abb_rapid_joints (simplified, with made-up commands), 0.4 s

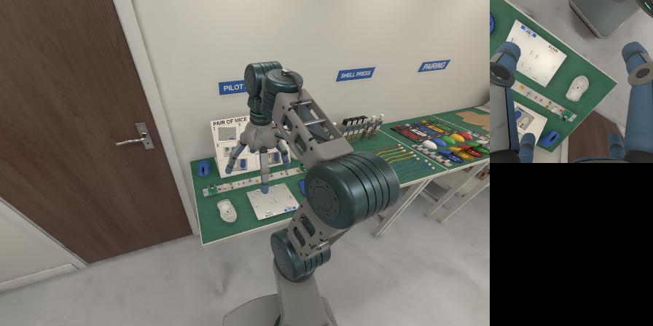R joints 6 -22 -16 97 0 100 -75, 454 43 322, 0 0 -100, 0 100 0, 160, tips 0 -93 158, 93 0 158, 0 93 158, -93 0 158. Torso joints 526. Base. Camera 23 150 708, 76 -11 -64, -15 -99 0
MoveAbsJ [6.4,-21.6,-16.1,96.5,0.2,99.6,-75.0], v10, fine, tool0;
g_MoveTo 160.4;
Set_thumb [0.0,-93.3,157.5];
Set_index [93.1,0.0,157.6];
Set_middle [0.0,93.1,157.6];
Set_ring [-93.1,0.0,157.6];
Set_torso [526.0];
Set_base [0.0,0.0,0.0];

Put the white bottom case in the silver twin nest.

MoveAbsJ [6.3,-21.5,-16.3,96.6,-0.1,99.7,-74.6], v400, fine, tool0;
Set_base [100.5,10.6,12.3];
